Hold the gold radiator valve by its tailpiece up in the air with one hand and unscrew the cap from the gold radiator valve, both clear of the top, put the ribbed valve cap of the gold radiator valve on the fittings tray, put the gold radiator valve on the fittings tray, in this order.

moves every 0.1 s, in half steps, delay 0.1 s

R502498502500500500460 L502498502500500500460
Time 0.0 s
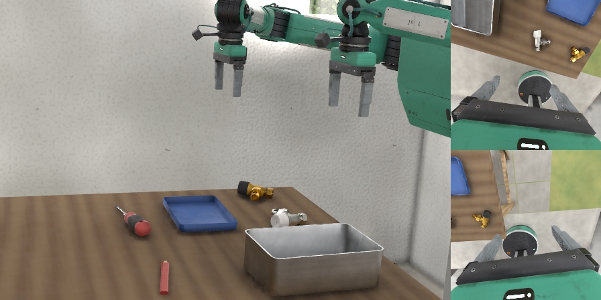C514 R505585750500600500459500591110e538542838 L570574651500600500460500591110e654533613

R505504489502512500460 L498498500504516500460
R514516467504532500460 L494496497510542503460
R521528440506554501472 L491496493515568508469
R527538421508570501500 L487498490519586510500
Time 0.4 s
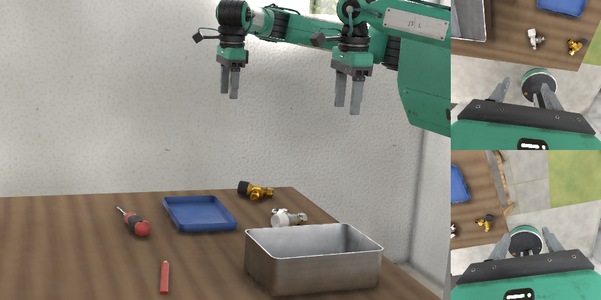C514 R507587746500600502473498596060e537543834 L569573651499600505479495598059e654534613

R530542409510582501500 L485496492519594514500e494522497
R533544405512588503500 L485496492520596518500e496520498
R533544405511588507500 L485494494519596524500
R533544405511588509500 L485494492517596528500
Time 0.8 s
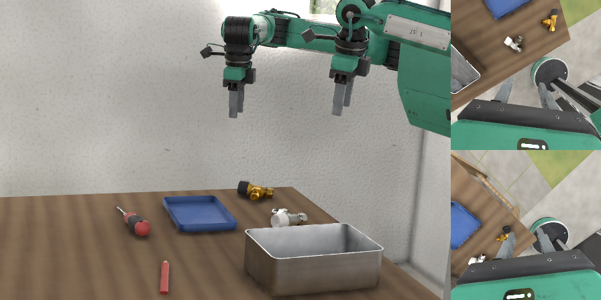C514 R513598724502599510540490591048e537545809 L565573649496597523554483582056e655540612

R533546405511588509500 L485494494517594532500
R533546405511588511500 L485494494516592534500e488526501
R533548407513588513500 L485494494516592538500e490526501
R532548409512588515500 L485492494515590544500e490528501
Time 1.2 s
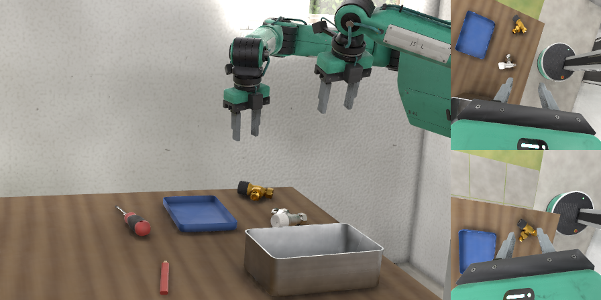C514 R519607705504599517584488553048e540548790 L561572647494593537594492534056e654545611

R529556421512582515500 L485494494515588546500e488530503
R523564438512576515500 L485492494515586550500e483532504
R514564465508564515500 L482492496512584554500e479534506
R505554489507548513500 L482492496512580556500e483530506
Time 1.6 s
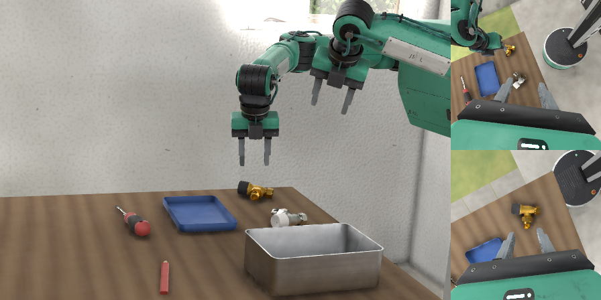C514 R524620689506597524600495497048e551555766 L558571645492585552593526472056e652551612

R500534504503530508500 L488492499509558541500
R501514506 L496496502504526521500
R502502504500502502500
L504498502
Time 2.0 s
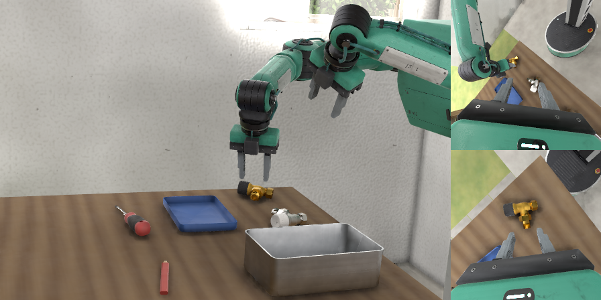C514 R524626688505597525598500478048e554560762 L556570644491580560569548446056e650555612

hold
hold
hold
hold
hold
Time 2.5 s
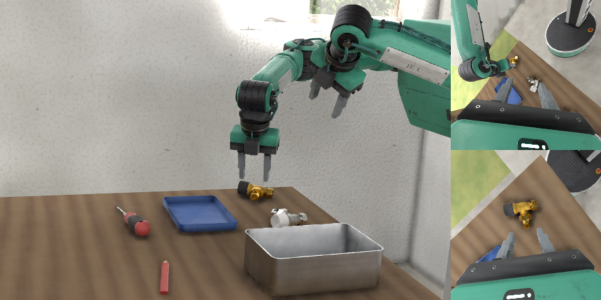C514 R524626688505597525598500479048e554560762 L556570644491580559570548447056e650555612

R503496506 L501496506
R503494508 L503494506
hold
L502496504
hold
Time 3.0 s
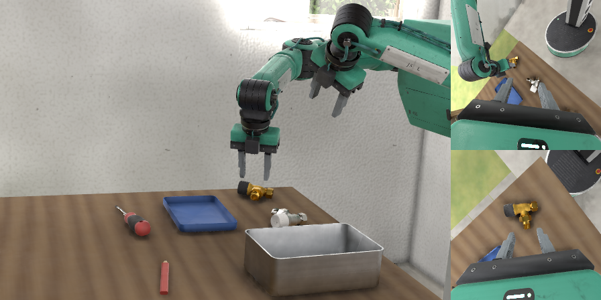C514 R524626689505597525598500479048e553560763 L556570644491580559570548447056e650555612

hold
R503520506
R507542511500502500500
R506556515
R504554515
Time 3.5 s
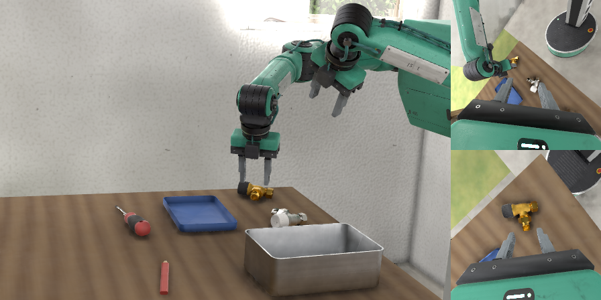C514 R525630689505597526598500478048e553562763 L556570644491580559570548447056e650555612

R504544515
R505530511
R503514506
hold
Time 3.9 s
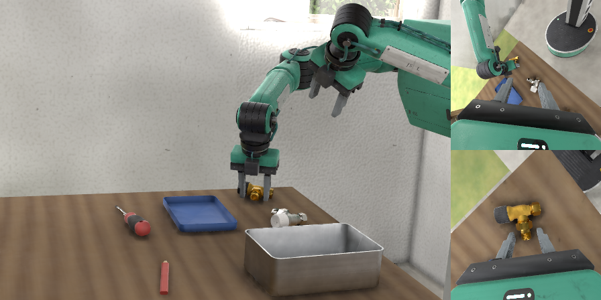C514 R525641692506597525598500478048e553568765 L556570644491580559570548447056e650555612

R502498504
hold
R502498504498500500460
R502498504498500500460
R502496504500500500463
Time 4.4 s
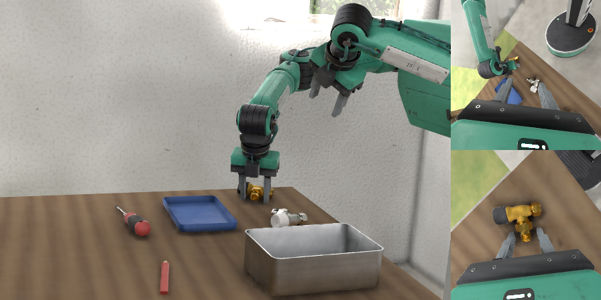C514 R525641692506597525598500478027e552568765 L556570644491580559570548447056e650555612

R502496502
R502492502 L502498504
R502468502 L501502508500502500500
R502444502498498500500 L501508512500502502500
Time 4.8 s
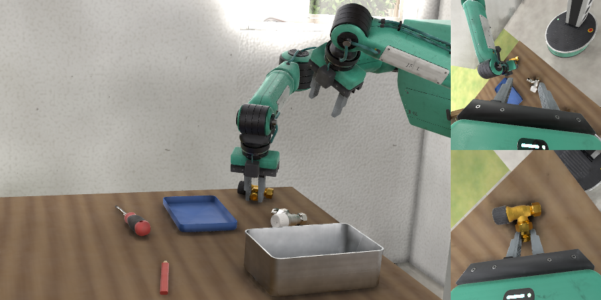C514 R526640692506597525598500478020e552567765 L556570644491580559570548447056e650555612

R504436500490484499500 L498512514502504502500
R508442499480468498500 L498514516502504504500
R517444492470450499500 L496516520500504504500
R526446487464438500500 L498518522500504504500
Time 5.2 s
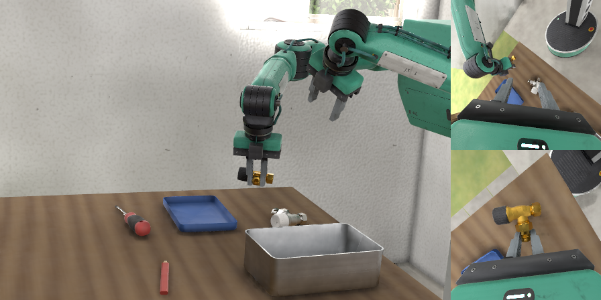C514 R526629691503598518599499490020e548561771 L555573646491579560568550445056e650557612

R536452484461432506500 L498522522502504504500
R546458481461432510500 L497524524502506504500
R553466478464432516500 L495526526501506506500
R555472478466432520500 L495530528501506506500
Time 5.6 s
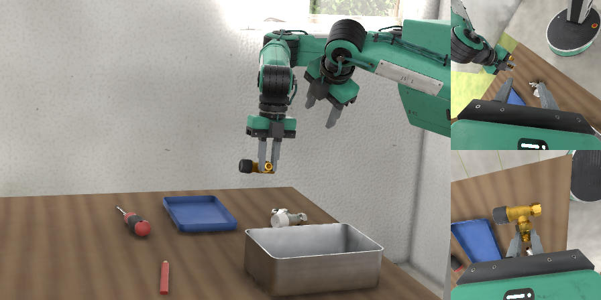C514 R533620687497599490593507537020e541557786 L554578650491579561564552443056e649560612

R557476478465432526500 L497530528499506506500e494514503
R559478478466434530500 L497526528500506504500e494508503
R559478478468438535500e491498527 L497522526502506504500
R559478478467440539500 L498522522501506506500
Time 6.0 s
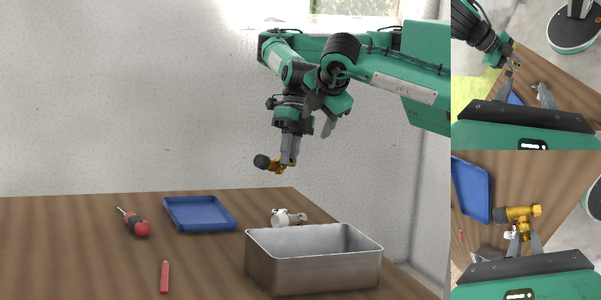C514 R545615682490592462561536571020e538557795 L553584656490578562559554441056e649563613

R557476478469442545500 L498520520502506504500
R557476480473448547500 L498518520500504504500
R550478483477456542500 L498516518500504504500
R540482488482468534500 L500514514
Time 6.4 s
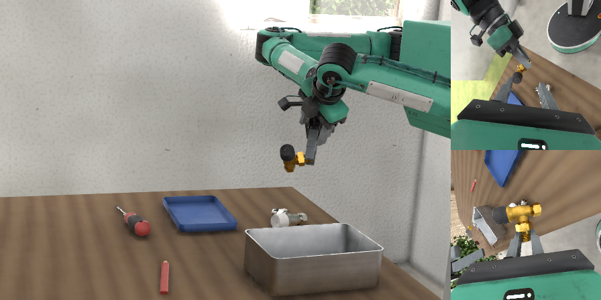C514 R559609676484574435506566575020e538556799 L552590660490577563555557439056e648567613

R523490495488482521500 L500510514500502502500
R508494501 L501508512500502502500
L499504508
hold
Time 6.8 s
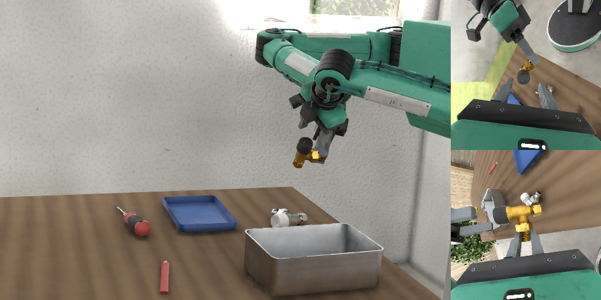C514 R562608674483568428489571570020e537557800 L552592662490577563553558438056e648568614

hold
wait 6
R500498502
hold
hold
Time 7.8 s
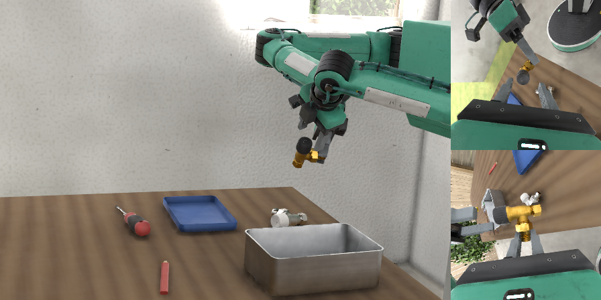C514 R562608674483568429489571570020e537557800 L552592662490577563553558438056e648568614

R502496502
hold
L502498504
L498508514
L493518525502500500500
L490524533
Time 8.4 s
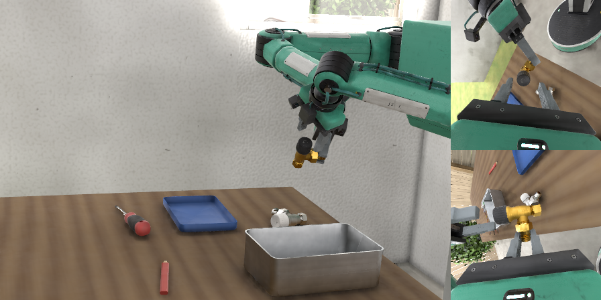C514 R562608674483568429490571570020e537557799 L552594664490577563553558438056e648568614

L490524533
L495520526
L500514518500498498500
L501506510
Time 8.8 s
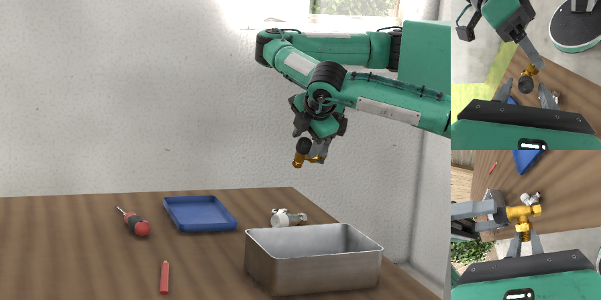C514 R562608674483568429490571570020e537557799 L550599669490576564553558439056e645571615

L501502506500500500500
hold
hold
hold
L502496502500500500460
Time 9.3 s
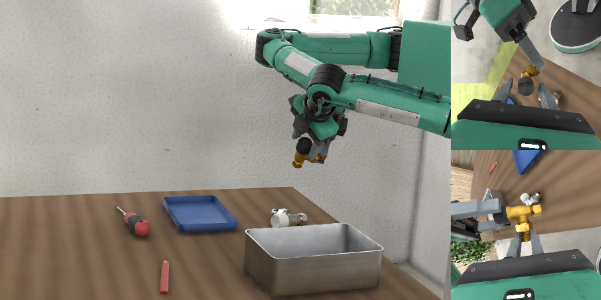C514 R562608674483568429490571570020e537557799 L550600670491576564553558439056e645572615

L502496502500500500460
L502498502500500500460
L502498502500500500490
L500498502501490492490e496492502
